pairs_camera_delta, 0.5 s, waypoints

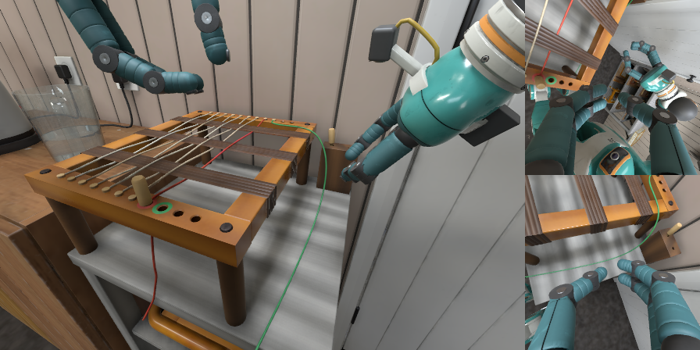R 120 -13 282, -30 44 85, 62 -59 52, 14, tips 0 -16 146, 12 15 146, -12 15 147. L -52 -90 177, 67 68 29, 74 -64 -20, 15, tips 0 17 145, 12 -16 146, -12 -16 146. Base. Head 12 30. Camera 279, 0 -87 -50

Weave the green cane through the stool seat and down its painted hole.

R: position x=-4 y=+35 z=+46 rotation rx=-5.4 ry=+23.3 rz=+35.6 thumb thumb_x=+0 thumb_y=+0 thumb_z=+0 index index_x=+0 index_y=-1 index_z=+0 middle middle_x=+0 middle_y=+0 middle_z=+0 | L: position x=+57 y=-36 z=+14 rotation rx=+9.6 ry=+15.5 rz=+17.0 grip=-1 thumb thumb_x=+0 thumb_y=+0 thumb_z=+0 index index_x=+0 index_y=+0 index_z=+0 middle middle_x=+0 middle_y=+0 middle_z=+0 | base forward=+0 left=+0 turn_left=+0.0
